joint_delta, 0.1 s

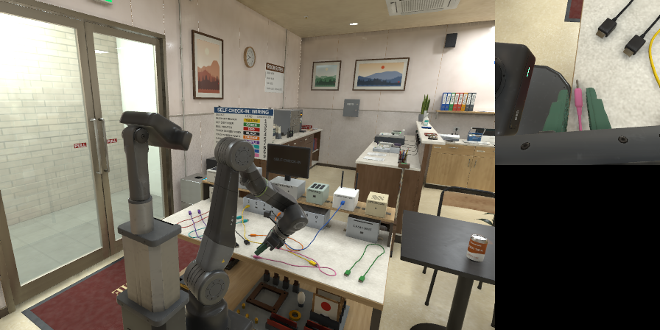R joints 22 21 102 33 83 -135, 348 -44 38, -13 63 -76, 98 20 0, 21. Torso joints 331. Base. Camera -555 -516 656, 83 50 -24, 51 -86 2

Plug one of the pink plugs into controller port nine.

R495517513505474487501 B500500500
